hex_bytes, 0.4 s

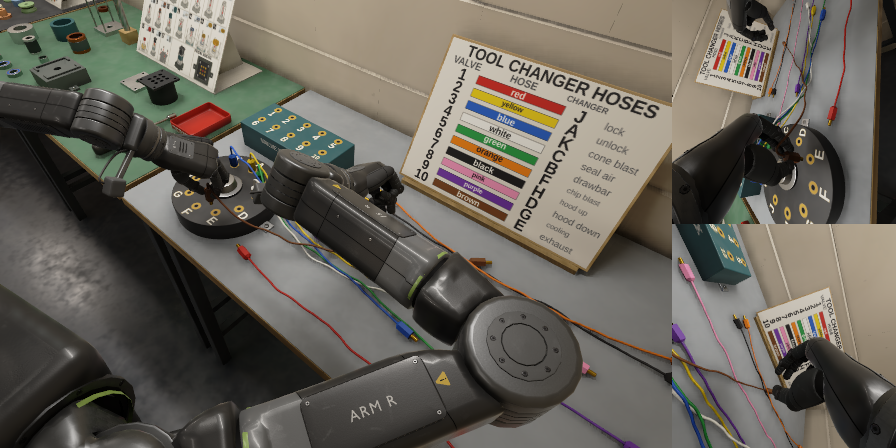R 79 498 487, 53 85 -2, 35 -20 91, 15, tips 15 32 124, 24 61 126, 6 62 125, -10 40 67, -21 39 60. L -241 538 592, -2 95 32, -100 0 -7, 7, tips 14 -35 124, 24 -58 126, 6 -56 125, -10 -43 56, -22 -42 51. Base. Camera 645, 0 73 68, 100 0 0

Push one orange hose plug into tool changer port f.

9E7B7A8A09A5ACF9AED7880080080080080080080080080080080080080080080082C806877800800800FFF80080080080080080080480C7F5800800800800800800800800800
